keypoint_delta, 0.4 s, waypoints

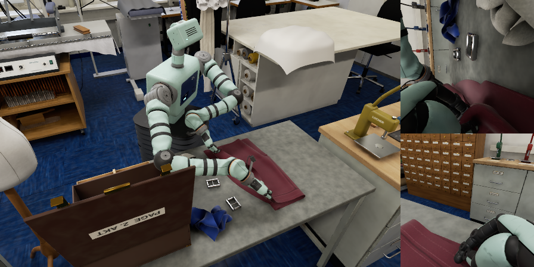R 284 882 729, 57 76 30, 46 0 -89, 0, tips 13 50 97, 18 38 101, 4 48 105. L 73 866 999, 65 75 12, -19 1 98, 0, tips 13 -39 101, 17 -51 105, 4 -48 105. Base. Camera 935, -1 61 80, 100 2 0

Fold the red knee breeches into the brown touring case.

R543454513475521484474522484t504516488i498489493m500488494 L531450516501500501501500501t504475485i499524489m500511495 B500500500
